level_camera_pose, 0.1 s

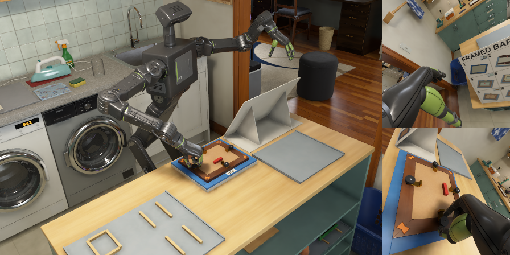R -43 999 1377, 0 100 0, 99 0 10, 13, tips 16 27 124, 15 67 126, 6 43 74, -10 41 66, -21 39 59. L 444 730 1968, 0 100 0, -85 0 52, 96, tips 15 12 123, 21 -106 124, 4 -106 125, -13 -107 122, -28 -104 102. Base. Camera 1061, -3 50 86, 100 6 0
R489750594500600500599500510013t500500500i500500500m500500500r500500500l500500500 L611683742500600500415500552096t500500500i500500500m500500500r500500500l500500500 B500500500

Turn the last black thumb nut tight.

R489750594500600500600500506000t499504501i500496500l500499501
